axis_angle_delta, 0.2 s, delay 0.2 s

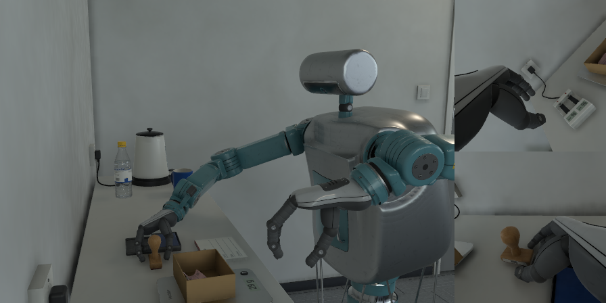R 649 44 14, 2 77 -64, 100 -2 0, 28, tips 15 17 124, 15 77 125, 6 44 72. L 467 512 192, 33 -6 -94, -93 16 -34, 40, tips 15 -19 125, 21 -74 125, 4 -74 125. Camera 719 1109 454, -23 -96 -16, -97 24 0

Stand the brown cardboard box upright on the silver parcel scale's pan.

right position: 0.0 -1.2 1.0; gripper: 3.2; thumb: 0.0 -0.3 0.0; index: 0.0 0.3 0.0; middle: 0.0 0.0 0.2
left gripper: 4.0; thumb: -0.1 0.0 0.0; index: 0.0 -0.1 -0.1; middle: 0.0 0.0 0.0
